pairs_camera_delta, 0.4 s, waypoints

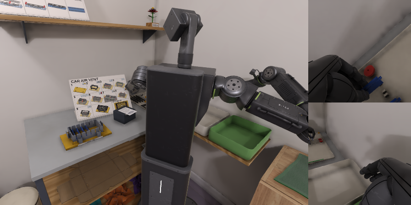R 480 -51 897, -54 72 42, 22 -36 91, 81, tips 13 -10 103, 18 89 104, 3 90 105, -11 90 102, -24 88 86. L 11 -82 1495, 4 89 45, -76 32 -56, 1, tips 12 -32 105, 20 -46 106, 6 -46 105, -8 -34 52, -18 -34 47. Base. Camera 578, 4 -92 -40

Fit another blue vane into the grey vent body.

R: position x=+0 y=+0 z=+0 thumb thumb_x=+0 thumb_y=+0 thumb_z=+0 index index_x=+0 index_y=+0 index_z=+0 ring ring_x=+0 ring_y=+0 ring_z=+0 little little_x=+0 little_y=+0 little_z=+0 | L: position x=-14 y=-12 z=-50 rotation rx=-1.6 ry=+2.7 rz=+1.0 grip=-1 thumb thumb_x=+1 thumb_y=-4 thumb_z=-1 index index_x=-1 index_y=+2 index_z=-1 middle middle_x=-1 middle_y=+1 middle_z=+0 ring ring_x=+0 ring_y=+0 ring_z=+0 little little_x=+0 little_y=+0 little_z=+0 | base forward=+0 left=+0 turn_left=+0.0
